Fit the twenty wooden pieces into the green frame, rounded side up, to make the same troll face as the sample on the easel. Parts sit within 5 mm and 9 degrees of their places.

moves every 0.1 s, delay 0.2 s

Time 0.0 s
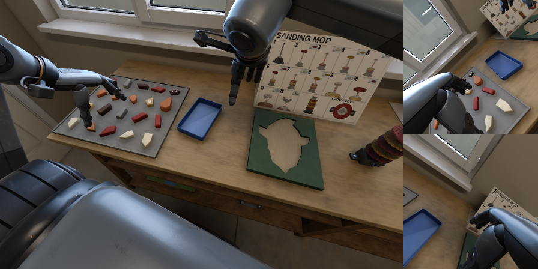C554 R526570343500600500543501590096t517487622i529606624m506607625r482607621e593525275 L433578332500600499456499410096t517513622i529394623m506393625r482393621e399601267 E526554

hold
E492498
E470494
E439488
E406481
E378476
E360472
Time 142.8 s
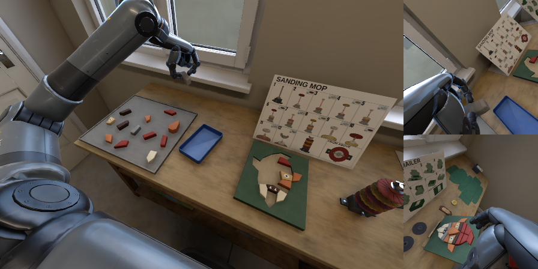C548 R676540277475597497585520451096t517487622i529606623m506607625r482607621e616509221 L486566375499600499425498434008t517472608i525440609m506455563r486457556e404562315 E522548

L507504497500505500500
L518510492500511500500
L528517487500518500500
L535521483500524500500
L539523481500527500500t501495497i499506497
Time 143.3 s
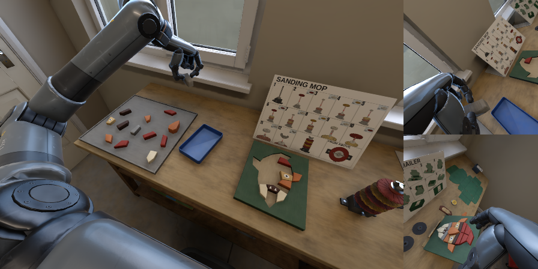C548 R676539277476597497585520451096t517487622i529606623m506607625r482607621e616509221 L491569372499600499417498444008t517472608i525440609m506455563r486457556e408565317 E522548

L541523480500529500500
L540522480501529499500
L539521479500528499500
L539521478500528500500
L538520477500528500500
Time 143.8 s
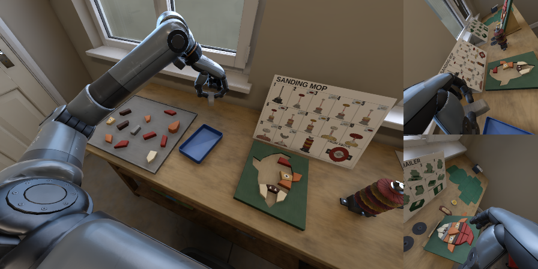C548 R676539277476597497585520451096t517487622i529606623m506607625r482607621e616509220 L513582361499600499400499493008t517472608i525439609m506455563r486457556e421572323 E522548

L537520477500528500500
L536520477500528500500
L535520477500528499500
L533521476500528499500
L532522476500528500500
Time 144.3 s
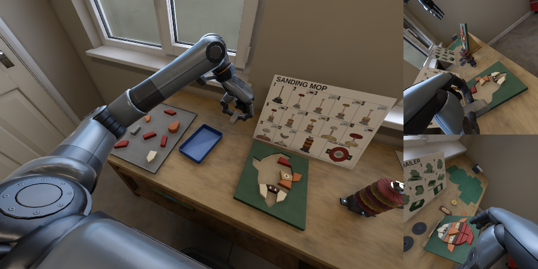C548 R676539277476597497585520451096t517487622i529606623m506607625r482607621e616509220 L533593349498600500411499546008t517472608i525439609m506455563r486457556e441576328 E522548

L531523476501528500500
L531524476501528500500
L529524477500528500500
L528523477500527500500
L527522477500527500500
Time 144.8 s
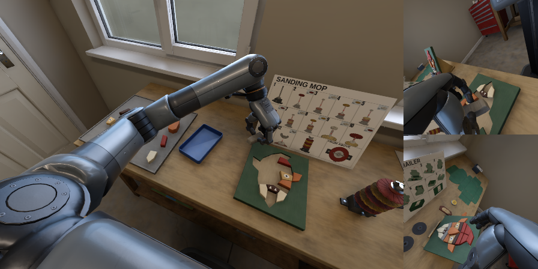C548 R676539277476597497585520451096t517487622i529606623m506607625r482607621e616509220 L550606336498600500447499585008t517472608i525439609m506455563r486457556e463577328 E522548

L526521476500528500500
L525520476500528500500e542487488
L524520476500528499500e541478489
L522520477501528499500e542473487
L520520479501527500500e544478478
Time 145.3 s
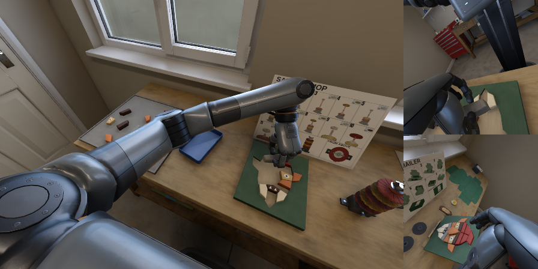C548 R676539277476597497585520451096t517487622i529606623m506607625r482607621e616509220 L564617323498600500497500600008t517472608i525439609m506455563r486457556e487571322 E522548

L518519481500525500500e543486470
L516516483500522500500e539487467
L510510488500514499500e526492477
L505505495501507499500e512495488
L501502499
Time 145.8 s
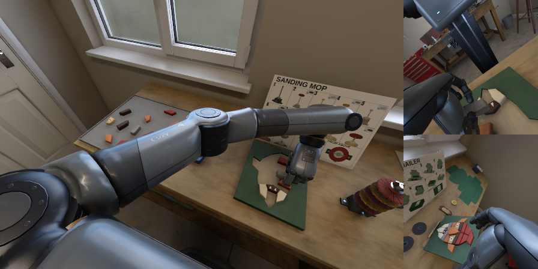C548 R676539277476597497585520451096t517487622i529606623m506607625r482607621e616509221 L573627313498600500542501591008t517472608i525439609m506455563r486457556e507562307 E522548

hold
L500499500500500500500
L500500500
hold
hold
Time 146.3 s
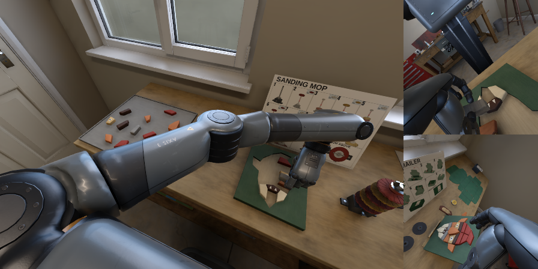C548 R676539277476597497585520451096t517487622i529606623m506607625r482607621e616509221 L574628312498600501546500589008t517472608i525439610m506455563r486457556e509562306 E522548

R499505500e500505500 L500505500e500505499
R499513500e500513500 L500513500e500513499
R500519500e500520500 L500519500e500519500
R501520500e500521500 L500520500e500521501
R500516500e500517500 L500516500e500517500
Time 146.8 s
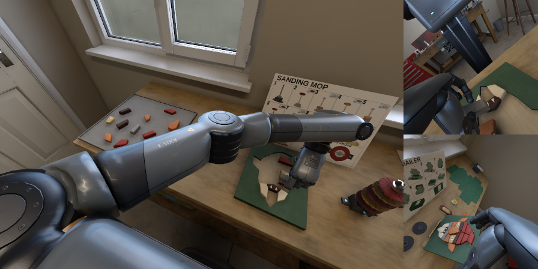C548 R676540277476597497585520451096t517487622i529606623m506607625r482607621e616510221 L575628312499600501546500589008t517472608i525439610m506455563r486457556e509563306 E522548

R499508500e500509500 L499508500e500509500
Re500502500
hold
hold
hold
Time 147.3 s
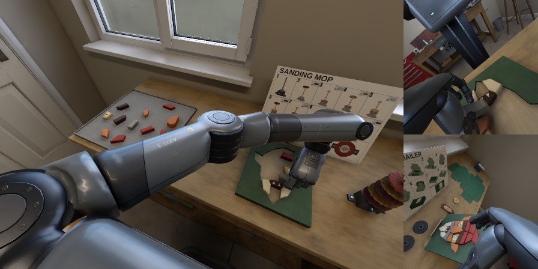C548 R676539277476597497585520451096t517487622i529606623m506607625r482607621e616509220 L574628312498600501545500589008t517472608i525439610m506455563r486457556e509562306 E522548

L500501500
L500502500
L500503500e500498499
L500505499e500497499
L500505500500499500500e501499498
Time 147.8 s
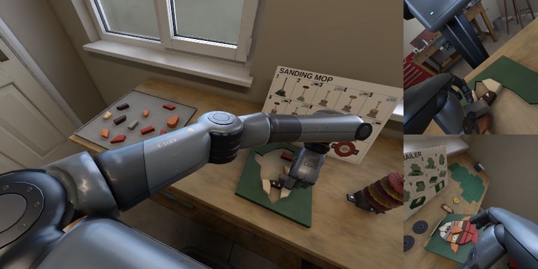C548 R676539277476597497585520451096t517487622i529606623m506607625r482607621e616509221 L574628312499600501545500589008t517472608i525439610m506455563r486457556e509562306 E522548

L499505501e501500498
L498506501
L499506501
L500505500
L500505499
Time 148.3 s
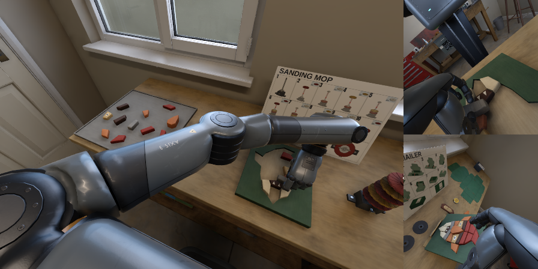C548 R676540277476597497585520451096t517487622i529606623m506607625r482607621e616509220 L574632312499600501545500589008t517472608i525439610m506455563r486457556e510562305 E522548

L500504499
hold
hold
Lt502496499
L500501500t501498499i500503498
Lt500501500i500499500
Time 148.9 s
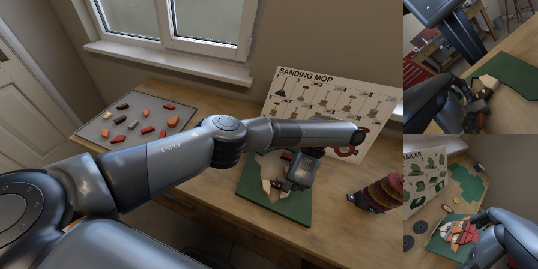C548 R676540277476597497585520451096t517487622i529606623m506607625r482607621e616509220 L574633312499600501545500589008t517472608i525439610m506455563r486457556e510563304 E522548

hold
L499498500t500502500i500498500
L499494501t499503500i500497500
L498485503500499500500t500506500i501492500m500501503r500501503e494490511
L497477506500497500500t500510500i501488500m500500506r500501505e490483516
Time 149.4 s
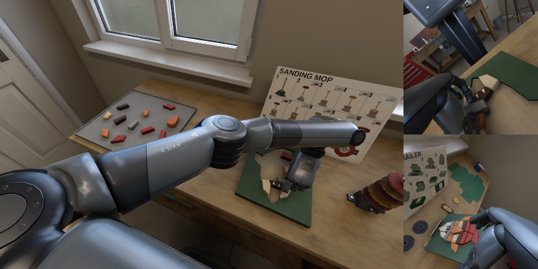C548 R676540277475597497585520451096t517487622i529606623m506607625r482607621e616509220 L574633312499600501545500589010t518473608i525438609m506455563r486457556e509563305 E522548

L491475516500493500500t500510501i501488499m500499507r500501505e482483523
L484476528499488500500t500505500m500500506r500501505e475485527
L476482540499484500500i500497500m500500505r500501505
L471489546500481500500m500501504r500501504
L467495547500480500500m500500503r500501503
